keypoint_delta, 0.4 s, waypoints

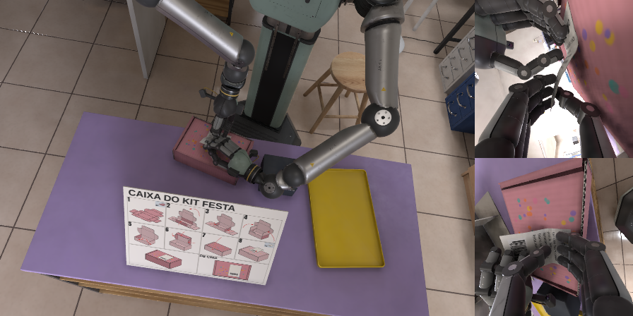R 34 985 581, -18 89 -42, 35 46 82, 8, tips 0 -13 144, 23 12 146, 0 12 146, -23 12 147. L 13 958 515, -81 7 58, -20 90 -39, 0, tips 0 7 145, 23 -5 146, 0 -8 147, -23 -4 146. Base. Camera 1899, 9 89 44, 99 -10 0

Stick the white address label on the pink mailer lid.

R500504500499497496502501504t500500500i500500501m500500501r500501500 L500500501499500500499500500t500498499i500500500m500505499r500500500 B500500500
